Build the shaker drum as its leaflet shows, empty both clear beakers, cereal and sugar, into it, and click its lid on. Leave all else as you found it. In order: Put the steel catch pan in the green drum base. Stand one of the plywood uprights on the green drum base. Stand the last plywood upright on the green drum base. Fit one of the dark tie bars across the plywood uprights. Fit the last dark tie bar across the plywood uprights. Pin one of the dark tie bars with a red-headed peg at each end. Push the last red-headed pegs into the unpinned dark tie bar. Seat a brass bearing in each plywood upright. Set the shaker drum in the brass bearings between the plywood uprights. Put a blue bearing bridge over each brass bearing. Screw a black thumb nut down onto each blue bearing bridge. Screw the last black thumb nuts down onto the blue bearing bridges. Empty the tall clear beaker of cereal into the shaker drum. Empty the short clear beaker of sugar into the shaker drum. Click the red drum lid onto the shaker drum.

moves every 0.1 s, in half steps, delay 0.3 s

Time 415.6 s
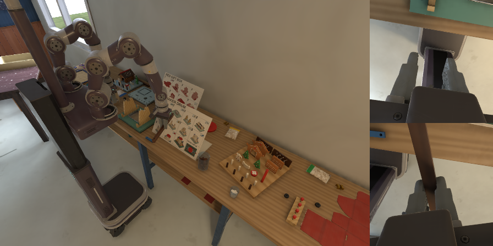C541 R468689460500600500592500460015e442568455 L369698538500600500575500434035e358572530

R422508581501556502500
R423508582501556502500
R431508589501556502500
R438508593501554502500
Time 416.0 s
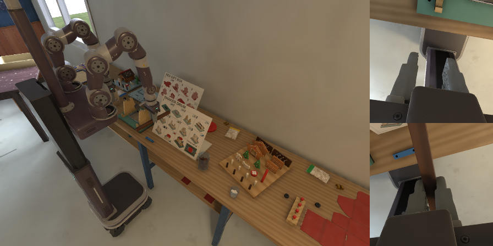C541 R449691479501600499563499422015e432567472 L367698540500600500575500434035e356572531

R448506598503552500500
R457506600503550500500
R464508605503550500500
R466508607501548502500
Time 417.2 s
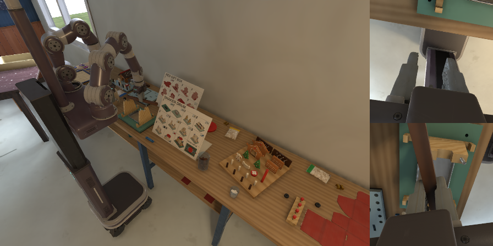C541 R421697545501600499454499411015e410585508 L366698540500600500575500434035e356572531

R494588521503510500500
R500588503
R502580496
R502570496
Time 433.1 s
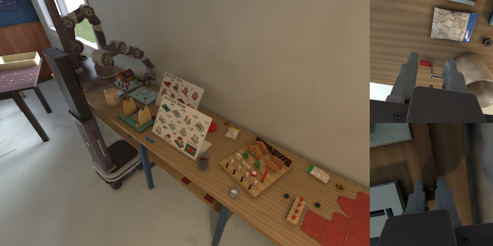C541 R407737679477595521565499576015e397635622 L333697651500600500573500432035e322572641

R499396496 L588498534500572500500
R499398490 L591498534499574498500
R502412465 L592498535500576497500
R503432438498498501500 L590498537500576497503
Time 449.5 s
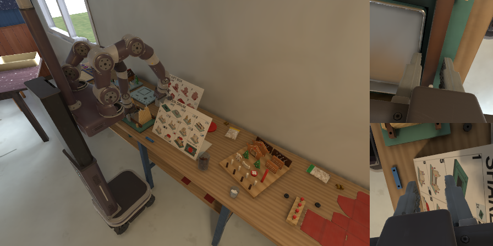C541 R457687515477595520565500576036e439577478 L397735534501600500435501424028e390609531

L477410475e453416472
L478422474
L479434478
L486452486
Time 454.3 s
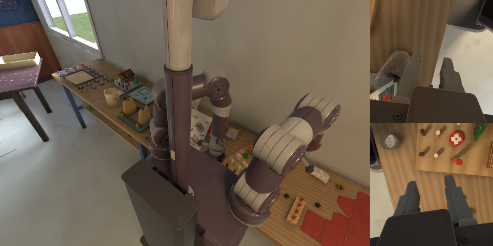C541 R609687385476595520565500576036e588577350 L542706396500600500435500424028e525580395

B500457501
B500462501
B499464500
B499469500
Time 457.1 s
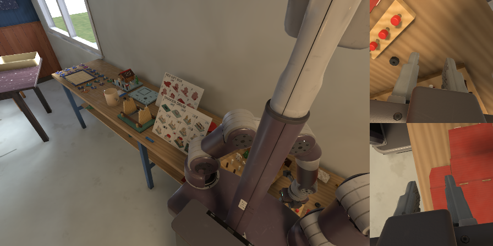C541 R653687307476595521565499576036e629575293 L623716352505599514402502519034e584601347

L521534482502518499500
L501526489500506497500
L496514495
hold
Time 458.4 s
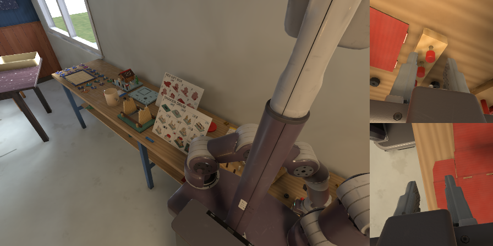C541 R654687304476595520564500576036e629575292 L635732347508598517410499544037e590619342

L498510501
L497502500
hold
L497498500499500498463
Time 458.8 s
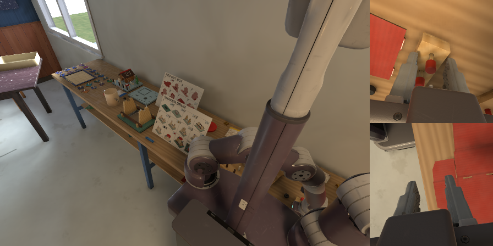C541 R654687304476595520564500576036e629575292 L635737348508598517410500544037e590624343

hold
L497498500500500500500
hold
hold
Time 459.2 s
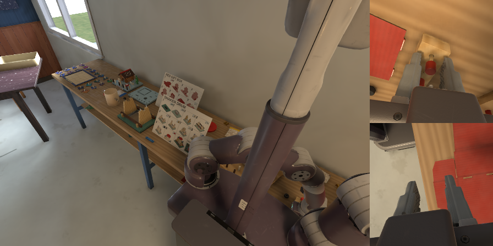C541 R654687304476595520564500576036e629575292 L635737348509598517410500544015e590624343

hold
R499506517496508498500 L497478500
R499516540492516496500 L496460501
R499528564489526496500 L479450510
R500536581485534494500 L459448519
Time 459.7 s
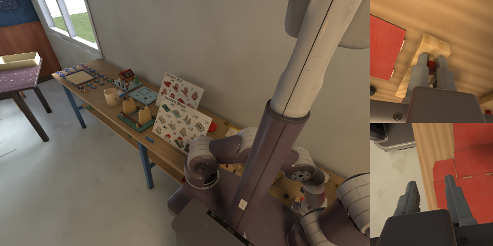C541 R654687304476595520564500576036e629575292 L635737348508598517410500544013e590624343

R501538591481538493500 L435464531
R500538594482540491500 L418484540
R502538592482540491500 L410494542
R502540590484538493500 L407496542
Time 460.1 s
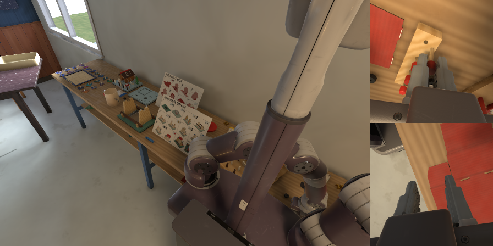C541 R655694319483598513580505560036e632579305 L630726351509598517410501544013e586609346

R501540591484538493500 L407496542
R501538591482540491500 L408494543
R499540592482540491500 L405494543
R501540591484538493500 L408496540
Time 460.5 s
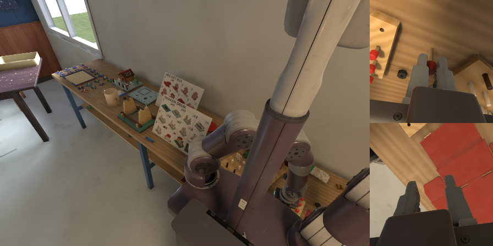C541 R656703339491600503594508534036e634586322 L611725360509598517410501544013e577603351

R501540591482540491500 L417496535
R500540587484538490500 L429496531
R499542574486532493500 L448498522e472496516
R498546554491526495500 L468498514
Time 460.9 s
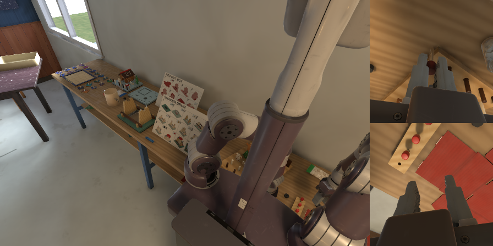C541 R656712359495599491600506504036e633599340 L591724369509598517410501544013e563601357

R499542527495516497500 L484498506
R500530506
R499516498
hold
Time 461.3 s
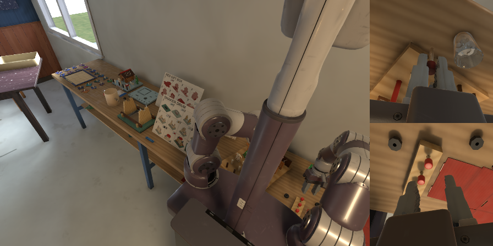C541 R656722374496598481598500481036e632614349 L582723374509598517410501544013e557600360

hold
hold
R496514495
R495530494
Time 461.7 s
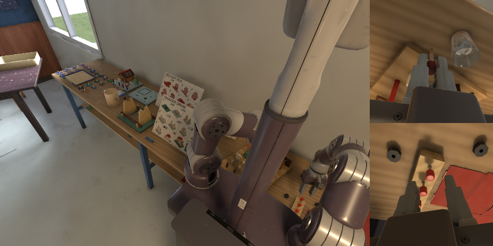C541 R656725374496598481598500480036e632616349 L582723373508598517410500544013e558600360

R494538492502498499500
R494538492
R496530493
R498520494
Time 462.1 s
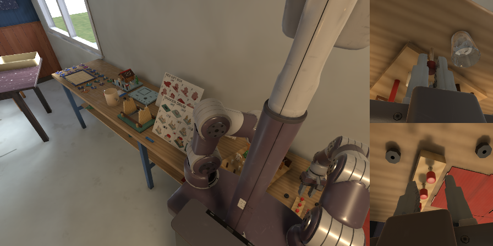C541 R656730373496598481598500480036e632620350 L582723374508598517410500544013e558600360

R497510497
hold
hold
R499498498500500500464
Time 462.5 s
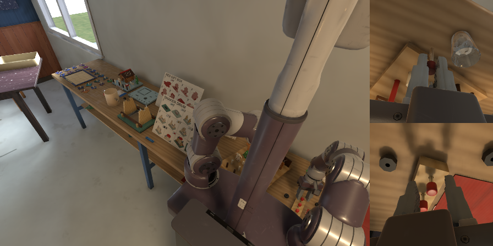C541 R655736372497598482598500481036e633624350 L582723373508598517410500544013e558600360

hold
hold
hold
hold
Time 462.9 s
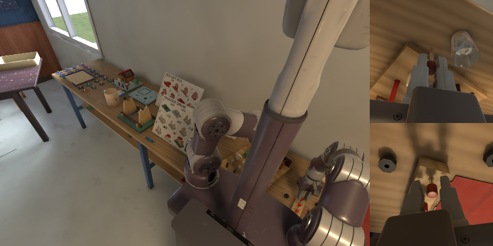C541 R655736372497598482598500481013e633624350 L582723373508598517410500544013e558600360

hold
R497478500 L491480505497484497500
R496458498500502500500 L485456510495466494500
R488438489502516499500 L479432515492448494500
R479426478503532497500 L471414519489432491500
R469430466503550497500 L468408521488422489500
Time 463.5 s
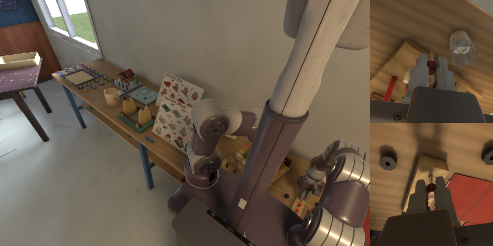C541 R655732372497598482598500481013e632620349 L581719375509598516406503533013e555596361

R461438457505566496500 L468406521489422491500
R457442452505574496500 L473412520489426491500
R456442451503576497500 L476424518491436492500
R453442450504578499500 L480444514493452495500
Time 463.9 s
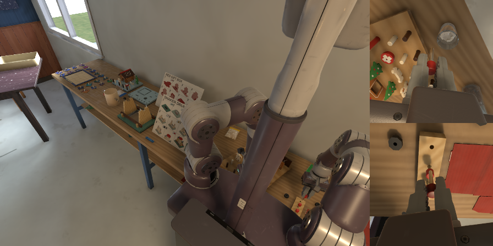C541 R649718365494599487585498447013e630602343 L574699379510599512403512478013e549576364

R455444452503574500500 L486464509495470497500
R460450455503568500500 L493480504497484500500
R466456463501558502500
R477468472501544502500
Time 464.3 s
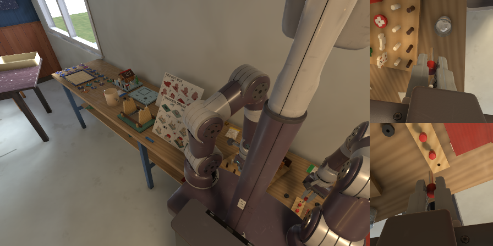C541 R639705355491600496544500410013e624587334 L570687383511599510418514444013e545564367

R483478480501528502500
R491488489501514502500
hold
hold
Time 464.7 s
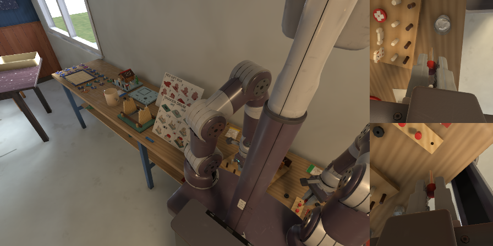C541 R634699349490600500513502401013e621580328 L570686383510599510419514442013e546563367

hold
hold
hold
hold
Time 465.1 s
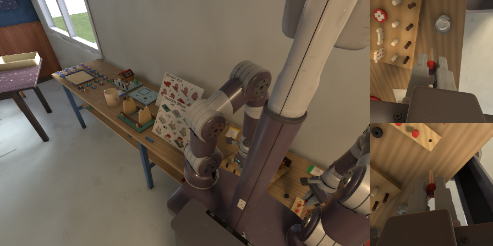C541 R634698348489599501510502400013e620578326 L570686383510599510419514442013e546563367

hold
B500501500
B500504500
L499498498 B500509500
R496498501 B500515500
B500520500
B500524500
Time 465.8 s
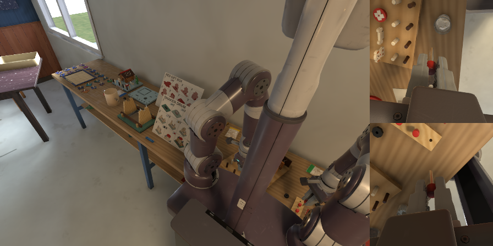C541 R633698349489599501510502400013e619578327 L569686383509599510419514442013e545563368

B500528500
B500533500
B500538499
B500542499
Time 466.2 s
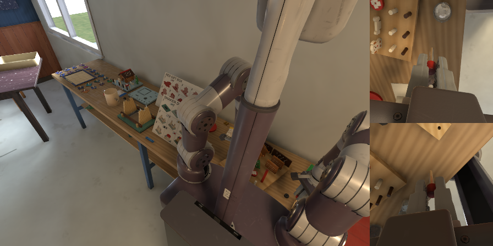C541 R626698355490599501510502400013e614578332 L562686389510599510419514442013e539563373

B500546500
B500550500
B500553500
B500557500
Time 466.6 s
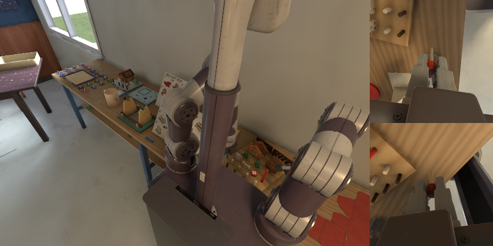C541 R611698367489599501509502400013e597578346 L548686402509599510419514443013e523563387

B500560500
B500562499
B500565499
B500567500
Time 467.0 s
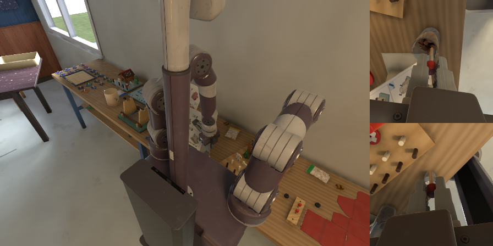C541 R592698383489599501509502400013e579578361 L529686418510599510419514443013e504563402

B500569500
B500571499
B500571499
B500573500
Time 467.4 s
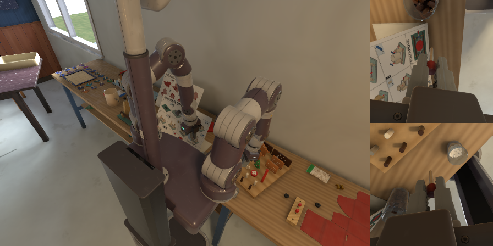C541 R569698402489599501509502400013e556578380 L506686437510599510419514443013e481563422

B500573500
B500574500
B500575499
B500574499
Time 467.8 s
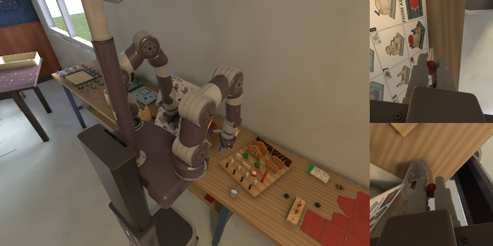C541 R545698423490599501509502400013e531578401 L481686458510599510419514443013e457563442

B500572500
B500572500
B500570500
B500569499
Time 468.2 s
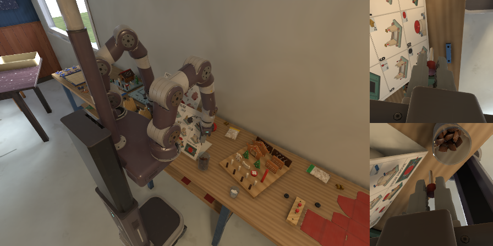C541 R523698442490599501509502400013e513578417 L460686476510599510419514443013e439563458

B500567499
B500566500
B500562500
B500560500
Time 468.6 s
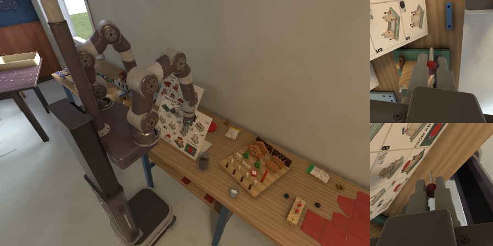C541 R497698464490599501509502400013e483578442 L434686498510599510419514443013e409563483

B500557500
B500553499
B500549499
B500545500
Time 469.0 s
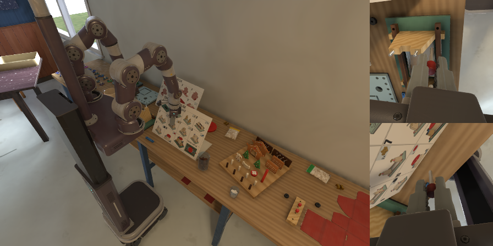C541 R476698481490599501509502400013e463578459 L413686516510599510419514443013e389563500

B500542500
B500537500
B500533500
B500529500
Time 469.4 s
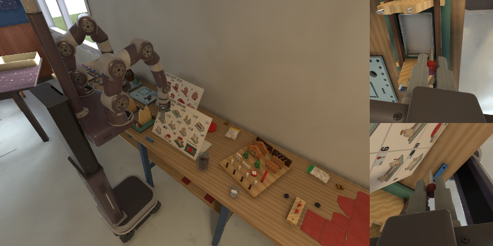C541 R461698494490599501509502400013e448578472 L398686529510599510419514443013e374563514

B500524500
B500519500
B500514500
B500509500
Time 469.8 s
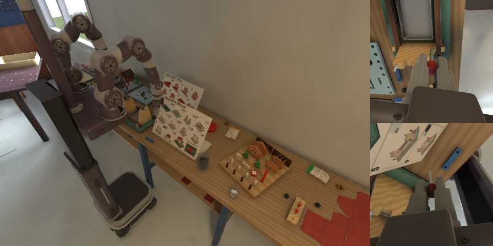C541 R451698503490599501509502400013e438578480 L388686538510599510419514443013e364563522

B500504500
hold
hold
hold
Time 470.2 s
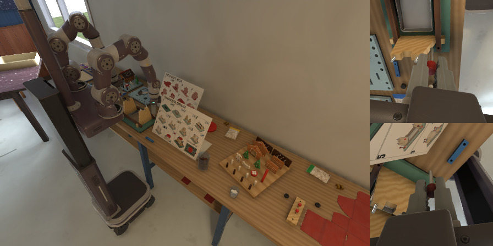C541 R448698505490599501509502400013e435578483 L384686540510599510419514443013e361563525

hold
Re501500502 Le490504495
hold
R497498500
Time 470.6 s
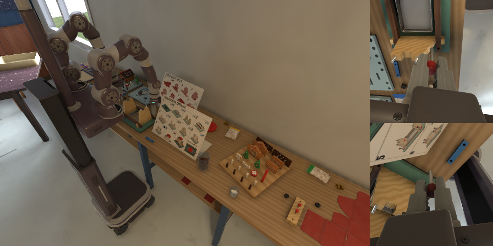C541 R448698505489599501509502400013e434578483 L385686540510599510419514443013e360563525

R497502515501512502500 L500498503497486500500
R494510536500528503500 L502500511495468497500
R491516566500548506500 L502502524492446497500
R485520590501564507500 L503502531488428495500
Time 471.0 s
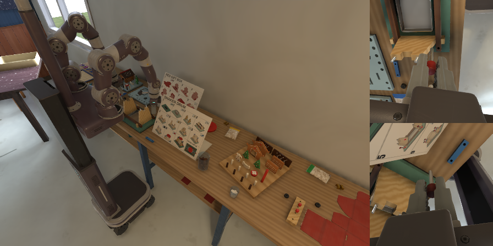C541 R448698506489599502505502400013e435579484 L385686540510599509421513440013e360563525

R484522601504572507500 L504502536488420495500
R483524604504574507500 L506502537488416495500
R485536581504558507500 L506500534486416493500
R488550550504538505500 L505498533485416492500
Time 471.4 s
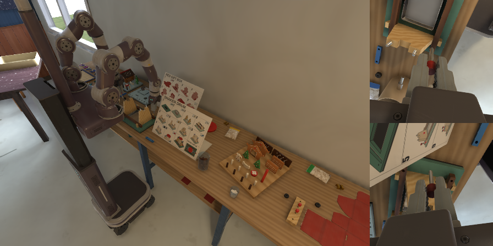C541 R445703524486599506462501408013e435585494 L386687547509599506461509408013e367562534

R488558526504520502500 L505498530485414495500
R489560512 L505500533487416498500
R494552505 L506504534486416499500
R495538504 L509502535486416499500
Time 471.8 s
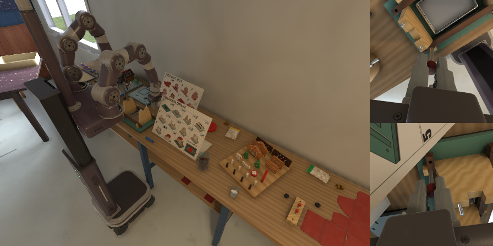C541 R443712537485598512436499423013e435593501 L387687554510599502517500401013e364564537

R497518503 L506500534487418500500
L505500533486416502500
R497498497 L503500531486416502500
L505500533487416503500
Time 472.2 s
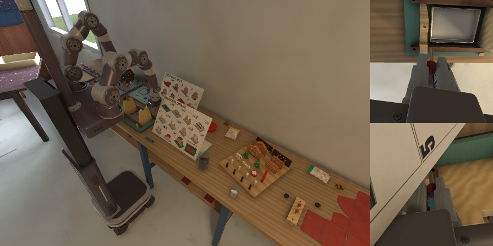C541 R442722539485598513435500424013e436603505 L389687563511599497578489438013e365566546

L506500534487416503500
L507502533485416505500
L506504534484416506500
L506508534484416506500
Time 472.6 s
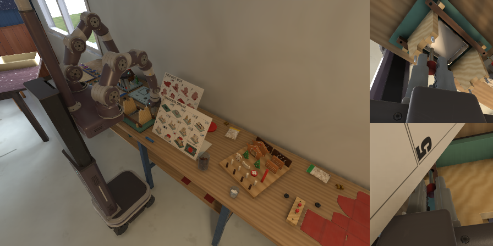C541 R442722538485598513435500424013e435603505 L390688570512599493599488498013e365568552

L506528532485420505500
L503554529487426506500
L503582519491448505500
L501600507498476501500
